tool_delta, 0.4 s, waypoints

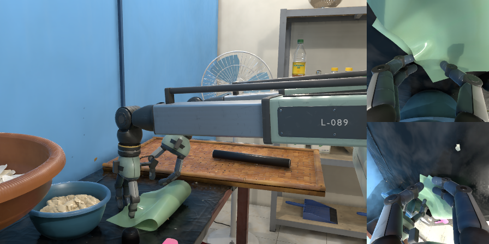R -77 361 1011, -49 82 -29, 86 50 -4, 15, tips 0 -17 145, 12 16 146, -12 16 146. L -150 398 881, -5 100 -2, 45 1 -89, 48, tips 0 33 145, 12 -34 146, -12 -30 146. Camera 415, 0 18 98, 100 0 0

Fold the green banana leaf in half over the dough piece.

R500500501500500500501t500500500i500500500m500500500 L500500501500500500497t500500501i500504501m500501501
